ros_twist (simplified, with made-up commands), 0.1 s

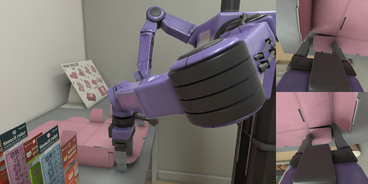R 366 -110 14, 0 5 -100, -6 -100 -5, 75. L 384 216 14, 0 -5 -100, -5 -100 5, 75. Base. Camera 267 735 358, 14 -96 -23, -99 -14 -1

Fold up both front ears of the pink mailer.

right_twist: {linear: {x: 0.001, y: 0.005, z: -0.005}, angular: {x: -0.16, y: 0.01, z: 0.00}}
right_gripper: {position: 0.075}
left_twist: {linear: {x: -0.005, y: -0.060, z: 0.109}, angular: {x: -0.46, y: 0.03, z: 0.00}}
left_gripper: {position: 0.075}
cmd_vel: {linear: {x: 0.000, y: 0.000}, angular: {z: 0.00}}
